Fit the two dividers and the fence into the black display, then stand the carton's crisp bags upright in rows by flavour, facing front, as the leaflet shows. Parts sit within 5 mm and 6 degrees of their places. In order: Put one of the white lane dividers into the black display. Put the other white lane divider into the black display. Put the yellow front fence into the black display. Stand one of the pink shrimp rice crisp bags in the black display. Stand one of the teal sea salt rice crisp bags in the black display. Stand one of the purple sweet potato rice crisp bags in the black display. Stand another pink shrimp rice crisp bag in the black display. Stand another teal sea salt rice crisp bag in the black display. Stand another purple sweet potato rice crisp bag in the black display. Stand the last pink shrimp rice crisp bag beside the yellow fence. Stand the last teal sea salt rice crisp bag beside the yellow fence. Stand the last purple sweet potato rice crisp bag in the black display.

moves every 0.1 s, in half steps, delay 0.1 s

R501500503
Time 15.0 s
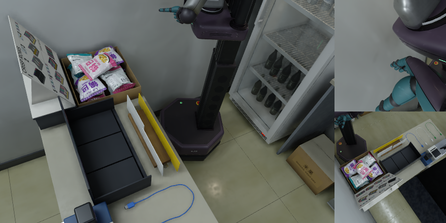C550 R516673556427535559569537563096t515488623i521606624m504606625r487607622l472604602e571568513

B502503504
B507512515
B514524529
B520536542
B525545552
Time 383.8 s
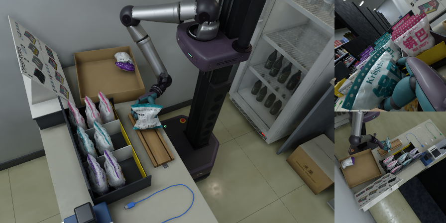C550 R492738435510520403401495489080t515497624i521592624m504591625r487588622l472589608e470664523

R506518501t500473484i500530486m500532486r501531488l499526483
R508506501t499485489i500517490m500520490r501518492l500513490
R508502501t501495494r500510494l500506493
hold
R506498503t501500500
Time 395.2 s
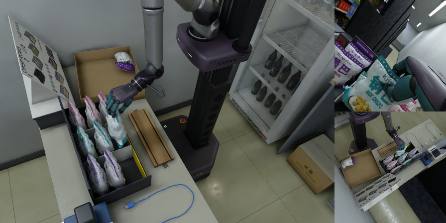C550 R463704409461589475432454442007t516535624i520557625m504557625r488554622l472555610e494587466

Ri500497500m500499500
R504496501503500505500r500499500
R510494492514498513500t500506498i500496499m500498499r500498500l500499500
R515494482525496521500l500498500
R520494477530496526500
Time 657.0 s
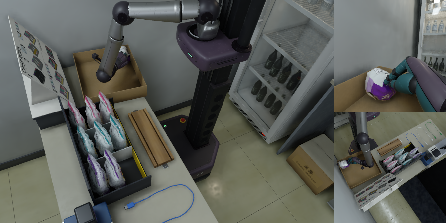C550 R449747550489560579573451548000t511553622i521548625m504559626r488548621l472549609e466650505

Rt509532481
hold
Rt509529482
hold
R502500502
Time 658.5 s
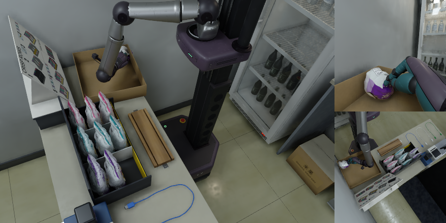C550 R449747550489560579573451548000t511556621i521544623m505560627r488547621l472549609e466650506

Ri497482490
hold
hold
Rm500484493
Rt507519489i498488494m500488494r499504501l499503501
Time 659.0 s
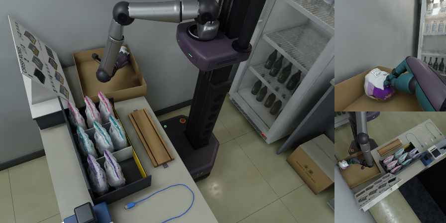C550 R449747550489560579573451548000t511556621i521545624m505560627r488547621l472549609e466650506

Rt505495500i500506501m499499497r499511501l499512502
Rt504474504i501521502m499507498r499523502l500519501
Rt504469504i501522502m499508498r500516500
Ri501523502m500510499r501509499l500511499
Rt503477502i499513501m500505500r501504499l501506499
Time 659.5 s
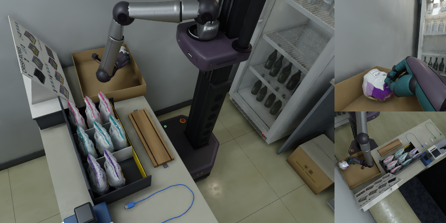C550 R449747550489560579573451548004t513542622i522558625m504565625r487565623l472566610e465650505

Rt502483501i499505500
Rt501485500i499501500m500499500r500503500
Rt500487500m500499500
R500500500t499488500i500501500m500501500r500502500l500502500
R501492492t499489501
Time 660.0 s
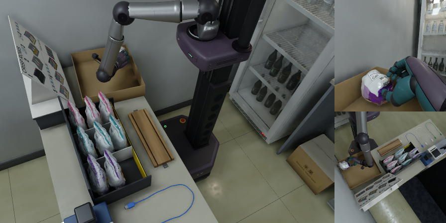C550 R449747550489560579573451548032t516523623i521570625m504570625r487570622l473572609e466650506

R504480480t499493501i500503500m500503500r500503500l500503500
R507468473t500503501
R508464467t500506500i500503500m500503500r500504500l500503500
R508462467499500504500t500507500
R510460467499502508500t500502500i500503500m500503500r500503500l500503500
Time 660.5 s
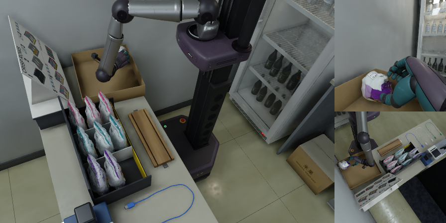C550 R449743546489560579573451548042t515515624i521573625m504573625r487573622l473575609e465646504

R514454470495502517500
R520448471489502526500t500498500i500503500m500503500r500503500l500503500
R523444472485502536500
R525444474485502540500t500498500i500503500m500503500r500503500l500503500
R525446476484504542500
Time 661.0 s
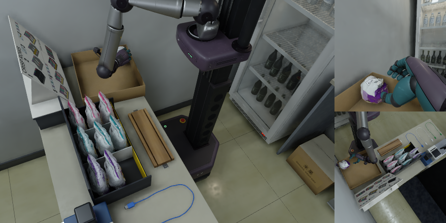C550 R451733539481562576579464549045t515517624i521577625m504577625r487577622l473579609e465632503

R524448478484504542500t500498500i500502500m500502500r500502500l500502500
R522454482485504538500
R519460483486502532500
R514472488490502521500
hold
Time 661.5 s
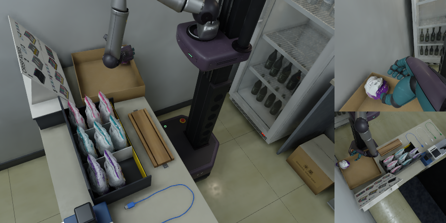C550 R455723534463562569586495550049t515515624i521579625m504579625r487580622l473582609e469613505

hold
R500498500500500502500
hold
R502500500
hold
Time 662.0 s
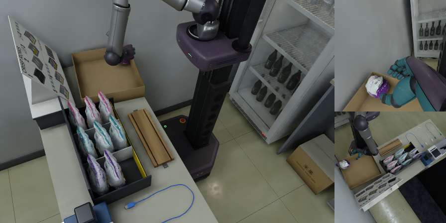C550 R456721533461562568587500550049t515515624i521579625m504579625r487580622l473582609e470609505

hold
hold
hold
hold
hold
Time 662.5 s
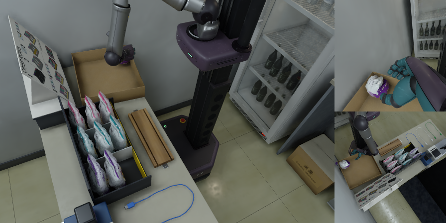C550 R456721533461562568587500550049t515515624i521579625m504579625r487580622l473582609e470610505

hold
hold
hold
hold
hold
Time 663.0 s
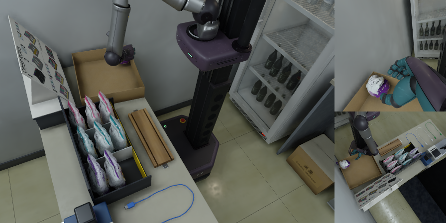C550 R456721533461562568587500550049t515515624i521579625m504579625r487580622l473582609e470610505

hold
hold
hold
hold
hold
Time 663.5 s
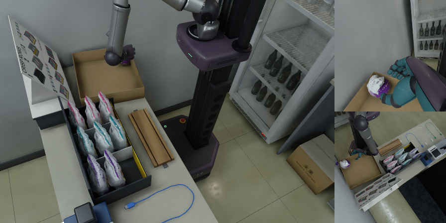C550 R456721533461562568587500550049t515515624i521579625m504579625r487580622l473582609e470610505

hold
hold
hold
hold
hold
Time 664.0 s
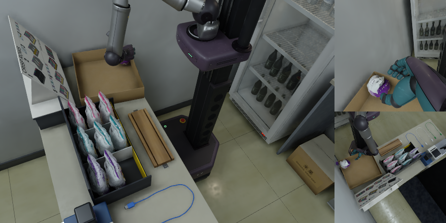C550 R456721533461562568587500550049t515515624i521579625m504579625r487580622l473582609e470610505

hold
hold
hold
hold
hold
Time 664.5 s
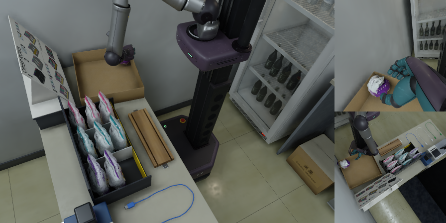C550 R456721533461562568587500550049t515515624i521579625m504579625r487580622l473582609e470610505

hold
hold
hold
hold
hold
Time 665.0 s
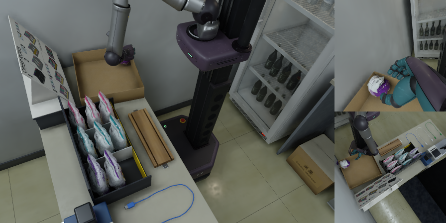C550 R456721533461562568587500550049t515515624i521579625m504579625r487580622l473582609e470610505

hold
hold
hold
hold
hold
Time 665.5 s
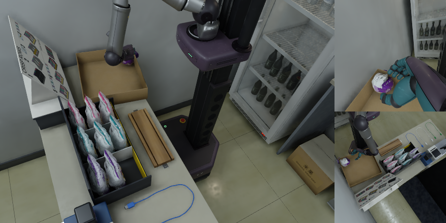C550 R456721533461562568587500550049t515515624i521579625m504579625r487580622l473582609e470610505

hold
hold
hold
hold
hold
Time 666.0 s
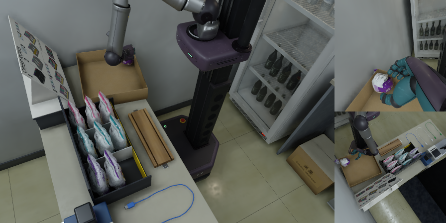C550 R456721533461562568587500550049t515515624i521579625m504579625r487580622l473582609e470610505

hold
hold
hold
hold
hold
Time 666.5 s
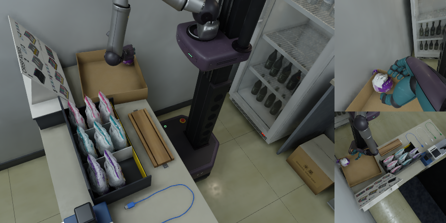C550 R456721533461562568587500550049t515515624i521579625m504579625r487580622l473582609e470610505

hold
hold
hold
hold
hold
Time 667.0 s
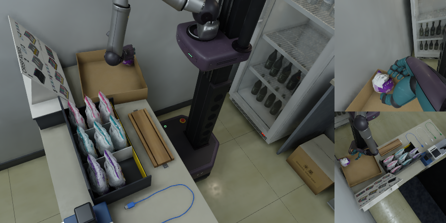C550 R456721533461562568587500550049t515515624i521579625m504579625r487580622l473582609e470610505

hold
hold
R502498502500498498500t500499500i500501500m500501500l500501500
R501490506499488494500t500497500i500504500m500503500r500503500l500503500
R502482511498476487500t500494500i500506500m500506500r500505500l500505500
